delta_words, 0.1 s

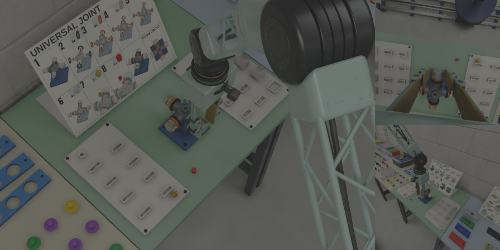R 86 1249 758, 0 100 0, -68 0 -74, 50. Base. Camera 1359, 3 86 51, 100 -3 0

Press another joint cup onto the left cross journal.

R right 15 up 33 away 17 B500500500
